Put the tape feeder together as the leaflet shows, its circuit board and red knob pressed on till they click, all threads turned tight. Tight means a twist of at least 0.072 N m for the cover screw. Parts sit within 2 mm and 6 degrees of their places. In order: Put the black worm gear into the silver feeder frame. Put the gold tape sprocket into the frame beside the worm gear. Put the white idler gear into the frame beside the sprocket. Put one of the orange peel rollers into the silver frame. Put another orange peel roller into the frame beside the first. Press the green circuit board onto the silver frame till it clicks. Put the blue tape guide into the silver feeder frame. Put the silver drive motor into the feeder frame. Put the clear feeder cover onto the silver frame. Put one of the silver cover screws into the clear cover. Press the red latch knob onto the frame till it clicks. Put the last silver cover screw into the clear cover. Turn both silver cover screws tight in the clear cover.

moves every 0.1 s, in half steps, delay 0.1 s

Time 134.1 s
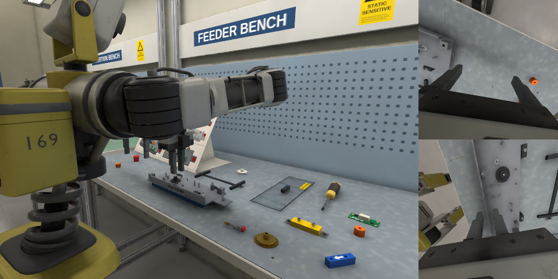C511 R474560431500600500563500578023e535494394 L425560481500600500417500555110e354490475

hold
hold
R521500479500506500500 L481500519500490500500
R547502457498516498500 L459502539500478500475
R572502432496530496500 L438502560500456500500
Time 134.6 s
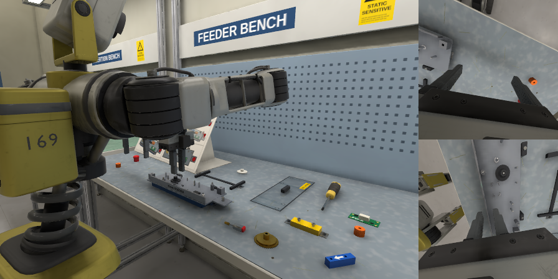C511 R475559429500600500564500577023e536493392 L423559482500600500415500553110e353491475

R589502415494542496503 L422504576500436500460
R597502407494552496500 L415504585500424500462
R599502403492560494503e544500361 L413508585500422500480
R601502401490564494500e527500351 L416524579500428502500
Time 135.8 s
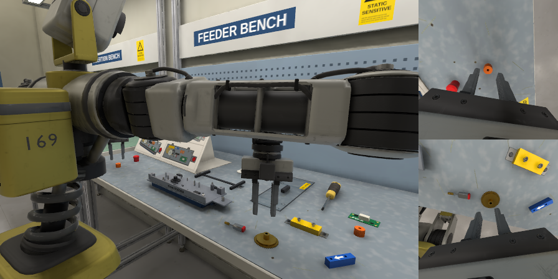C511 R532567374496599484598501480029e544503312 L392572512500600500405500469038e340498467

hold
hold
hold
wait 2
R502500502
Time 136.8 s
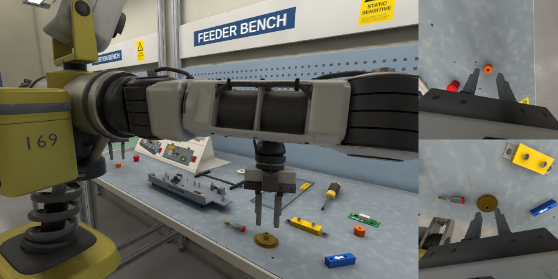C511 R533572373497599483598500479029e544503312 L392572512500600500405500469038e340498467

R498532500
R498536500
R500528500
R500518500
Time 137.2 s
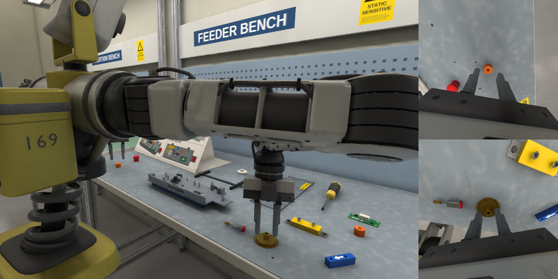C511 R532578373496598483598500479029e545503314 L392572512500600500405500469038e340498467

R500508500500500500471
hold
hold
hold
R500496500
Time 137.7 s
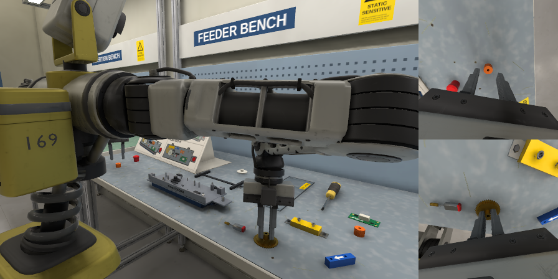C511 R533580373496598483598500479013e545504314 L392572512500600500405500469038e340498467

R500474500
R498446502
R486418514
R473406533500504502500
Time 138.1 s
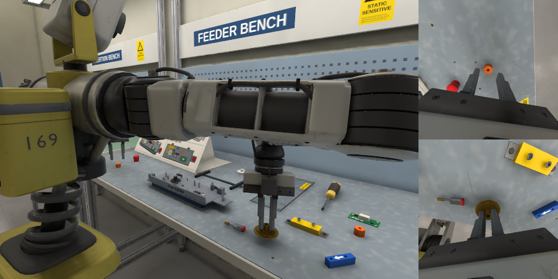C511 R532571374496599483598500479012e544503313 L392572512500600500405500469038e340498467

R450428560498506500500e530472571 L500502500
R431462584498506500500e540466619
R421484597500508500500e532464639
R417496599500510502500
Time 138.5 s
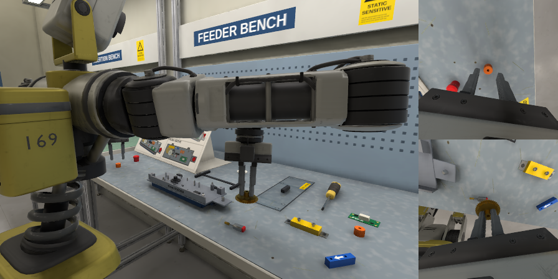C511 R520558388496598483597499475012e550498328 L392573512500600500405500469038e340498467

R415500599500510502500
R415502599502510502500
R415500601502510500500e472490639
R415500601502510500500e460488631
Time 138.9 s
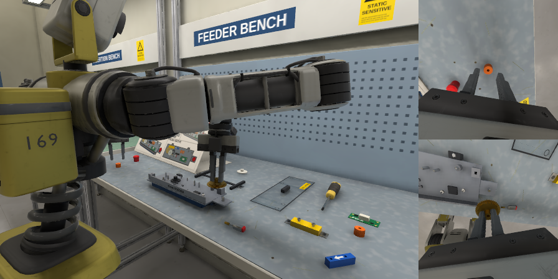C511 R502558409495598483595500468012e551493359 L393573512500600500405500469038e340498467

R417502601502510500500e448494624
R417502599502510502500e438498614
R415500599500510502500e431502604
R415500601502508502500
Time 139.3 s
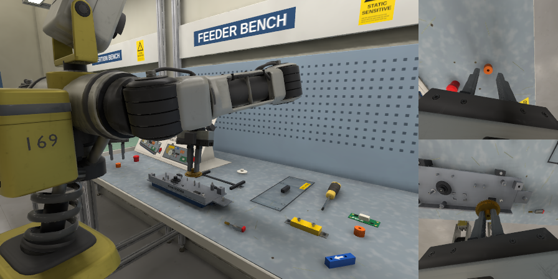C511 R484558431494598483592499461012e540492387 L392573512500600500405500469038e340498467

R415502601502508500500
R417504599502508500500
R421512597502506500500
R431526586502506502500
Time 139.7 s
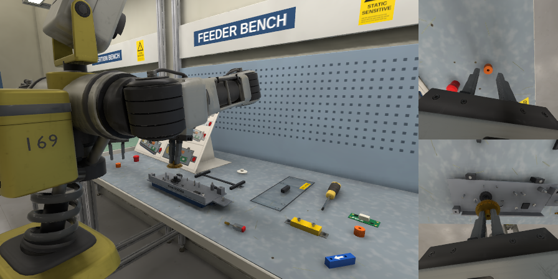C511 R466558452493598484590499456012e521494407 L392572512500600500405500469038e340498467

R454542555
R481548527
R496532510502500500500
R500512502
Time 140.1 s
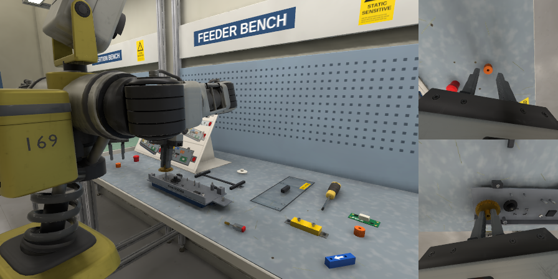C511 R458567462492598484589500454012e507500415 L392573512500600500405500469038e340498467

hold
hold
R500504500
R500508500
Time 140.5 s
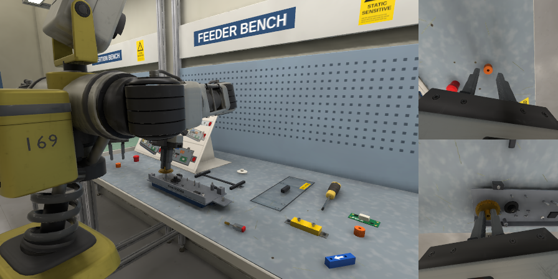C511 R458567462492598484589500455012e507501415 L392573512500600500405500469038e340498467

R500512500
R500518500
R500520500
R500516500
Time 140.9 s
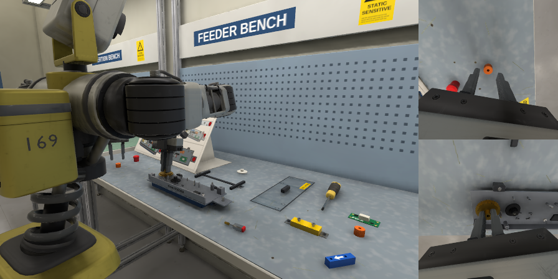C511 R458571462492598484589500455012e507502416 L392573512500600500405500469038e340498467

R500512500
R500510500
R500506500
hold
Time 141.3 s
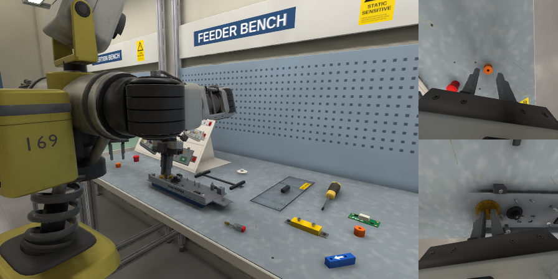C511 R458573462492598484589500455012e506504416 L392573512500600500405500469038e340498467

hold
R500502500500500500511
hold
hold
hold
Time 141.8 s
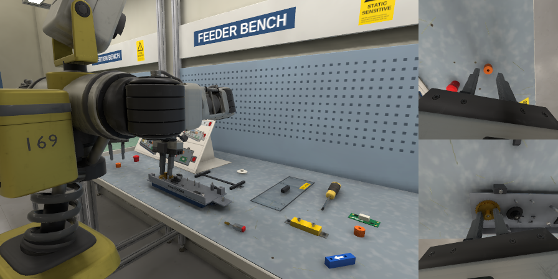C511 R458574462492598484589500455023e506504416 L392573512500600500405500469038e340498467

R500486500
R502460502
R526444511504500498500
R565442524510500494500
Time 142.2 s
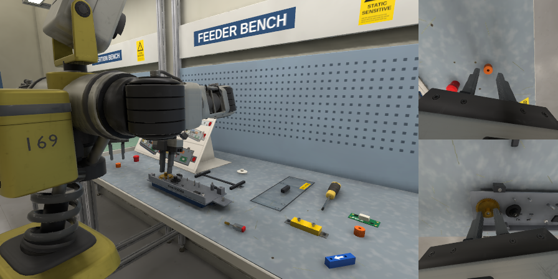C511 R458570462492598484589500455023e507502416 L392573512500600500405500469038e340498467

R599458537514500494500
R616480546516500492500
R624496548520500489504
R626500550522500489500
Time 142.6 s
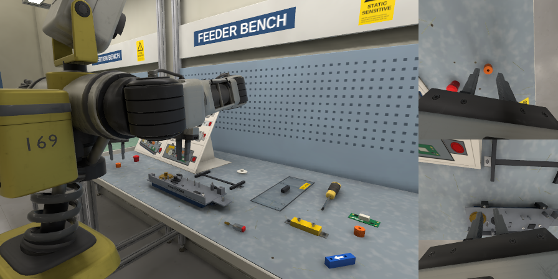C511 R477561470497600494589500455023e515496411 L393572512500600500405500469038e340498467

R626500550524500487500
R624500550524500487500
R624500548524500487503
R624502548522500489500
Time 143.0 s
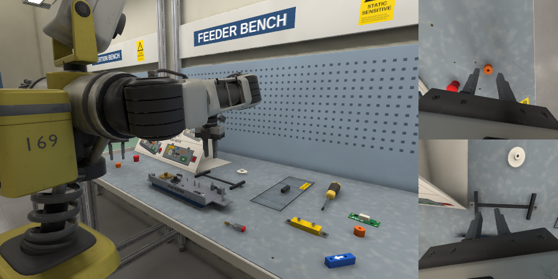C511 R504561481506599511589500455027e522496406 L392573512500600500405500469038e340498467

R620512548520500491500
R609528545516500492500
R581544531512500494500
R539552517
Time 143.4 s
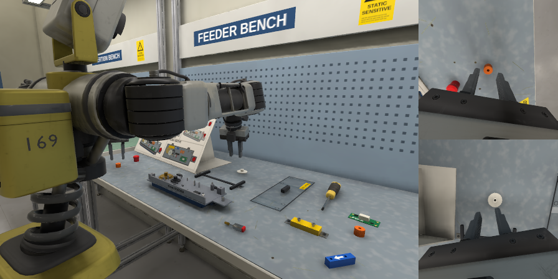C511 R531564491512596525589500455030e524501406 L392572512500600500405500469038e340498467

R510544508
R498522502502500498500
hold
R500498500
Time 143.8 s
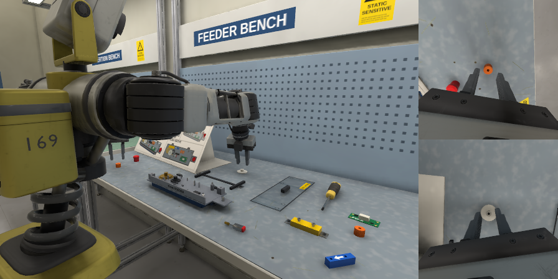C511 R536572493514595527589500455030e522507407 L392573512500600500405500469038e340498467

hold
hold
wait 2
R498500500
hold
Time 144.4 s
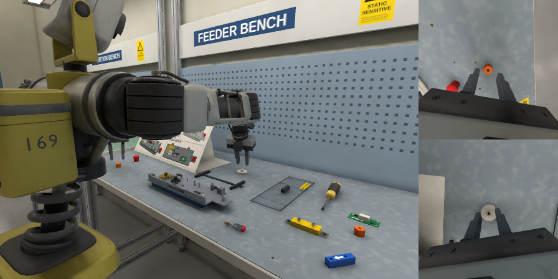C511 R536572493514595528589500455030e522507407 L392573512500600500405500469038e340498467

hold
hold
R498518500
R498532500
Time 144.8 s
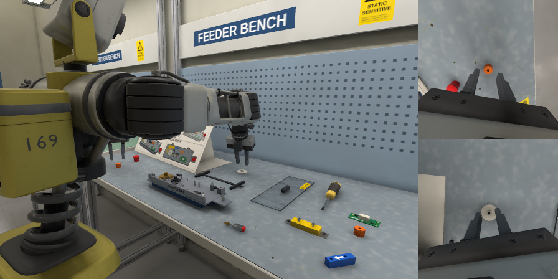C511 R536572493514595528589500455030e522507407 L392573512500600500405500469038e340498467

R498534500
R500524500500500500497
R500514500
R500506500500500500473
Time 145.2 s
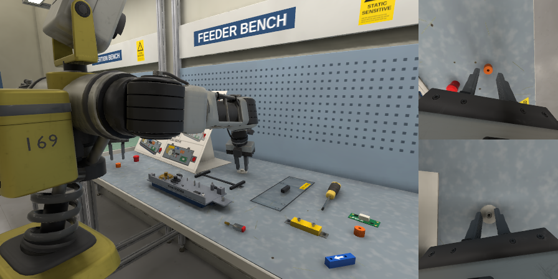C511 R535578493514595528589500455027e520510407 L392573512500600500405500469038e340498467

R500502500
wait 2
R500496500
R500472500
R496442498500498500500
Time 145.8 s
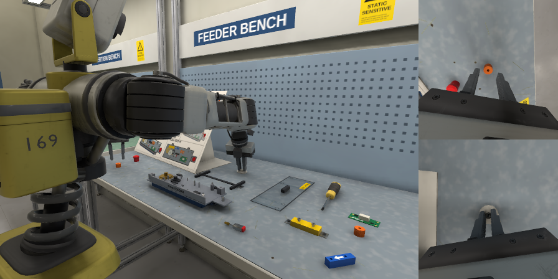C511 R535579493514595528589500455012e520511408 L392573512500600500405500469038e340498467

R476414489500490500500
R451404476498480500500
R419430459498470500500e541438461
R390466445500466502500
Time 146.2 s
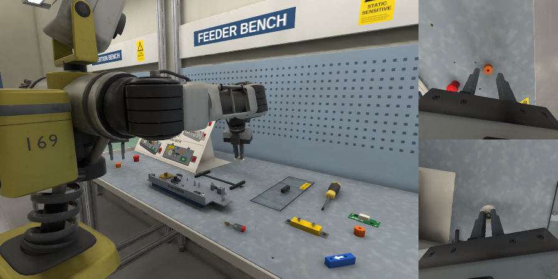C511 R530562490512595529592500462012e527500403 L392573512500600500405500469038e340498467

R378490438498462502500
R374500438498460502500
R374502438498458500500
R374500438500458500500
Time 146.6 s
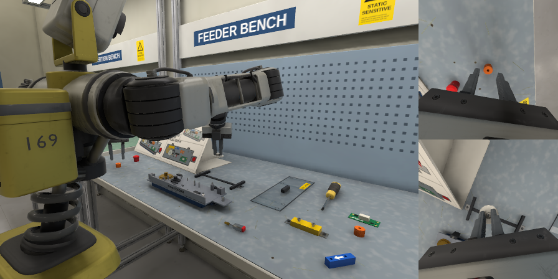C511 R505557478504595531599500489012e533493396 L392573512500600500405500469038e340498467

R374500438500460502500
R374504436498464502500
R378512438498468500500e473494527
R390524445500474500500e465496533
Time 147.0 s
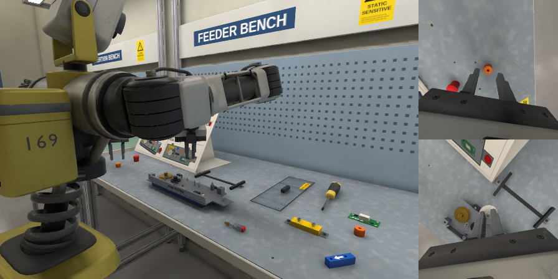C511 R478558464495595531598500518012e531491398 L392573512500600500405500469038e340498467

R427540464500484502500e477514525
R465548483
R490534494
R498512498500500500500
